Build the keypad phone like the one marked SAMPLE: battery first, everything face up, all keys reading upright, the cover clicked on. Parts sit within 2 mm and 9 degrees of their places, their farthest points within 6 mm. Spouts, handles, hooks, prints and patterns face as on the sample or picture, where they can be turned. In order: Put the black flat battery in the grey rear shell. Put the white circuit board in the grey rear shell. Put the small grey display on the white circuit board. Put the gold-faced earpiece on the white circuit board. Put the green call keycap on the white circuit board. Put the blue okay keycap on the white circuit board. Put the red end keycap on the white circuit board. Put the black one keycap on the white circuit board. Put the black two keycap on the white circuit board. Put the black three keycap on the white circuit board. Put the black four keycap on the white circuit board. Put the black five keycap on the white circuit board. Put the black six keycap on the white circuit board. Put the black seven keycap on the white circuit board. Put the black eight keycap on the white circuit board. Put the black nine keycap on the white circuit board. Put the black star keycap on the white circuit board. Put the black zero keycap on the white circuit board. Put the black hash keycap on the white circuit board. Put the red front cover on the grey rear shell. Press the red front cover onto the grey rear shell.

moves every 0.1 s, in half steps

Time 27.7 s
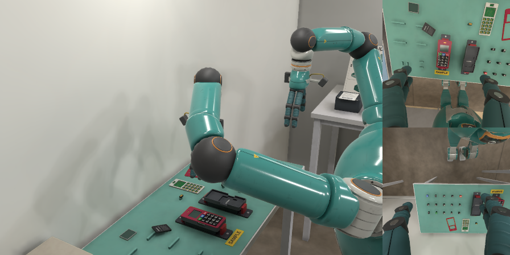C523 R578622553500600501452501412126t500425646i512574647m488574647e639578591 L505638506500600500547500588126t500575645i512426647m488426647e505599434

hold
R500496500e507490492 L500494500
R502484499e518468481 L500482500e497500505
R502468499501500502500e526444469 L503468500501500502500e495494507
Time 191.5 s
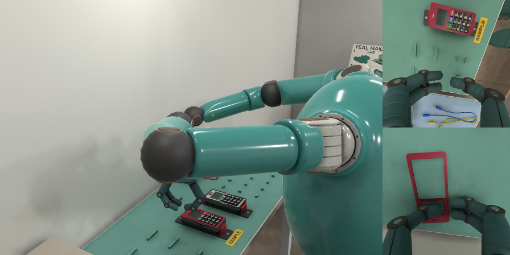C523 R497693581500600500469500405013t500484630i512514631m488515630e568620599 L486657477500600500592500461012t500515630i512486630m488486630e484581404

R499510498
Rt500504500i500496500m500496500
R500504500t500505500i500495500m500495500
hold
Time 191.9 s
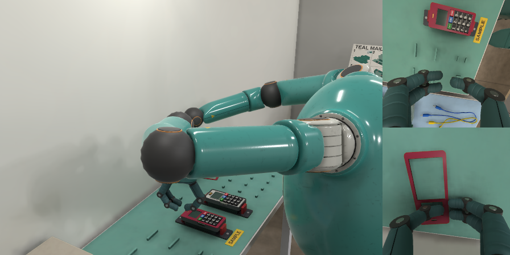C523 R497694581500600500470500405005t500488629i512511630m488511630e568621598 L486657477500600500592500461012t500515630i512486630m488486630e484581405

Rt500503500i500495500m500495500
Rt500498500i500500501m500500501
Rt500501499i500499499m500499499
Rt500504497i500497498m500497498
Rt500506497i500496498m500496498
R501502502m500496498
R501498502i500495498m500495498
R502488499t500506497
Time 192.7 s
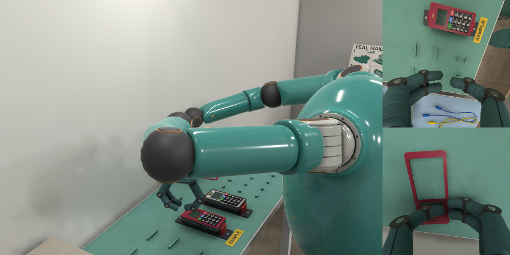C523 R497694581500600500470500405004t500488629i512510630m488510630e568621598 L486657477500600500592500461012t500515630i512486630m488486630e484582405

R505468484
R511450464500504500500
R519446433500510500500
R527456404499514498500
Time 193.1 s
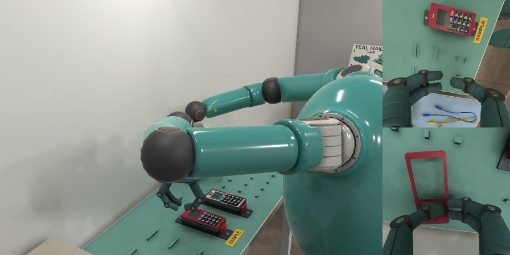C523 R499685573500600500466500406004t500488629i512510631m488510631e568617600 L486657477500600500592500461012t500515630i512486630m488486630e484581404

R533474382499516498500
R536490372499516498500
R537498371499518498500
R535500378499518498500
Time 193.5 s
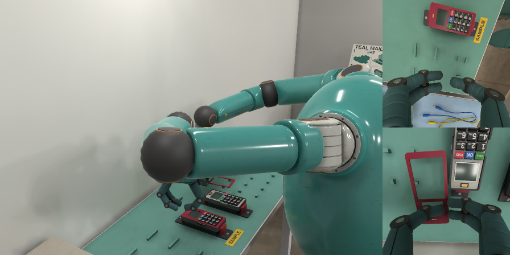C523 R506681546500600500455500411004t500488629i512510631m488510631e563620594 L486657477500600500592500461012t500515630i512486630m488486630e484581405

R528502398499514498500e482564443
R521502426500510500500e502608430
R513502458500506500500e509588446
R505500484e505538474
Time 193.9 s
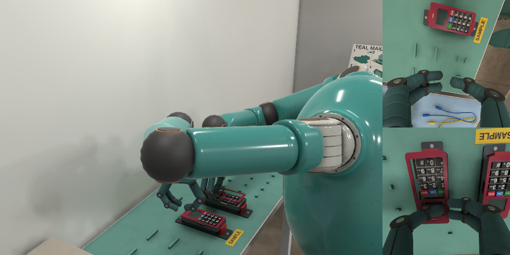C523 R511681529500600500447500415004t500488629i512510631m488510631e562636582 L486657477500600500592500461012t500515630i512486630m488486630e484582405

hold
hold
hold
hold
hold
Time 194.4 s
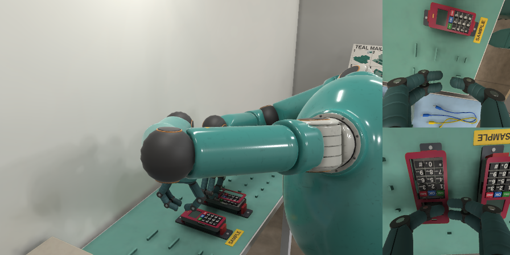C523 R511681529500600500448500415004t500488629i512510631m488510631e562637581 L486657477500600500592500461012t500515630i512486630m488486630e484581405

R500502500502502499500
R500504500
R500508500504500499500e500508493
R500512500
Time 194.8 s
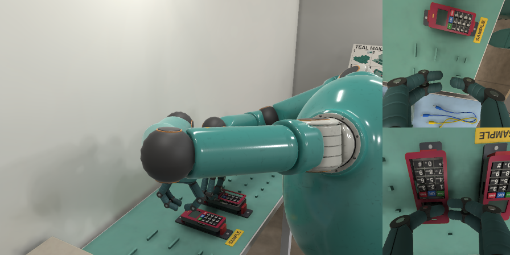C523 R511682529501600502447502415004t500488629i512510631m488510631e562638580 L486657477500600500592500461012t500515630i512486630m488486630e484581405

R500512500
R500510500
R500508500
hold
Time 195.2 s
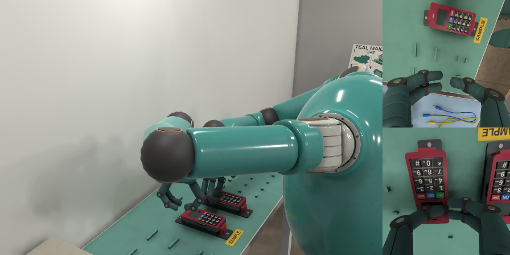C523 R511684529501600503447503415004t500488629i512510631m488510631e562639580 L486657477500600500592500461012t500515630i512486630m488486630e484581404

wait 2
Rt500503498i500497499m500497499
Rt500500499i500499500m500499500
Rt500498500i500502500m500502500
Rt500497500i500503500m500503500
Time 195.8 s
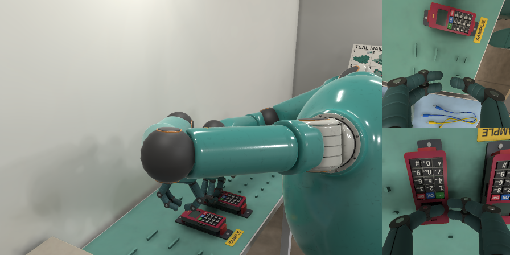C523 R511684529501600503447502415005t500488629i512510631m488510631e562639580 L486657477500600500592500461012t500515630i512486630m488486630e484581404

Rt500496500i500505500m500505500
Rt500497500
hold
hold
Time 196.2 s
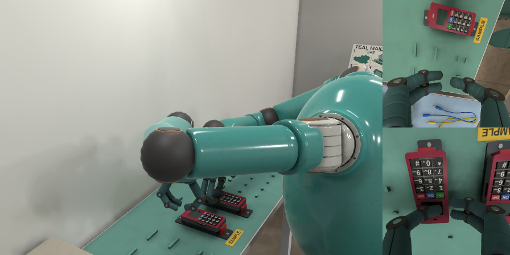C523 R511684529501600503447503415014t500484629i512515631m488515631e562639580 L486657477500600500592500461012t500515630i512486630m488486630e484581404

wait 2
R500496500
R500490500
R500486500t500492501i500508500m500508500
R503488500t500485501i500516500m500516500
